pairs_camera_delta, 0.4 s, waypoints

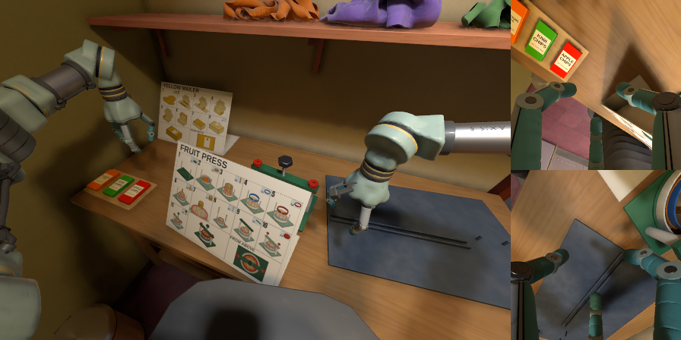R 253 118 506, -1 74 67, 20 -66 73, 80, tips 0 -48 147, 42 24 146, -42 24 147. L -385 -90 626, 1 75 66, 68 -49 55, 60, tips 0 38 147, 32 -19 147, -33 -19 147. Base. Head 8 42. Camera 591, 0 -74 -67

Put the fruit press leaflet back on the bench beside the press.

R: position x=+38 y=+23 z=-50 rotation rx=+0.2 ry=+3.3 rz=+2.9 grip=-1 thumb thumb_x=+0 thumb_y=+0 thumb_z=+0 index index_x=+0 index_y=+0 index_z=+1 middle middle_x=+0 middle_y=+0 middle_z=+0 | L: position x=-4 y=+1 z=+4 rotation rx=+0.6 ry=-0.3 rz=+0.6 grip=+1 thumb thumb_x=+0 thumb_y=+0 thumb_z=+0 index index_x=+0 index_y=+0 index_z=+0 middle middle_x=+0 middle_y=+0 middle_z=+0 | base forward=+0 left=+0 turn_left=+0.0 | head pan=-0.1 tilt=+0.0
